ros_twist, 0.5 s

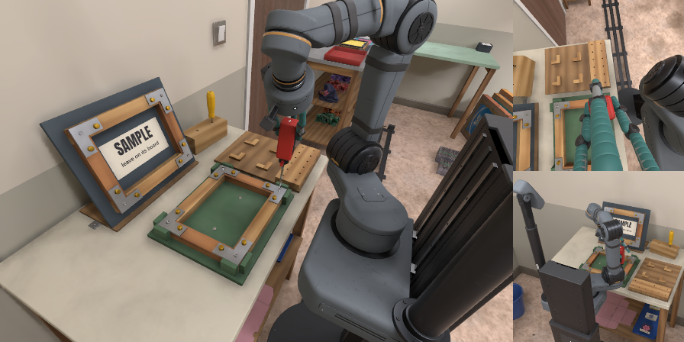R 312 -122 237, 7 -55 -83, -81 -52 27, 49. Base. Camera 124 487 582, 32 -72 -62, -89 -46 7

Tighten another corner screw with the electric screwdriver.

twist: {linear: {x: -0.001, y: -0.001, z: -0.014}, angular: {x: 0.00, y: 0.00, z: 0.00}}
gripper: {position: 0.040}
cmd_vel: {linear: {x: 0.000, y: 0.000}, angular: {z: 0.000}}
